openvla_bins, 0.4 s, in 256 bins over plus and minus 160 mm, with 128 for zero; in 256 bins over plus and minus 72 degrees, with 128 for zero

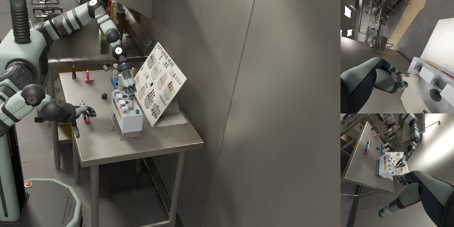R -313 41 1357, 22 69 69, 27 -72 64, 81, tips 13 -10 103, 18 89 104, 3 90 105, -11 90 102. L -175 -78 1688, 21 78 59, -24 -54 81, 12, tips 13 -21 105, 13 -53 106, 6 -38 52, -8 -36 47. Base. Camera 1954, 10 -82 -56

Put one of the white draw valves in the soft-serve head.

128 128 128 128 128 128 255 128 128 128 128 128 128 128 128 128 128 128 128 126 152 144 128 128 128 0 128 128 128 128 128 128 128 128 128 128 128 128 128 128 128
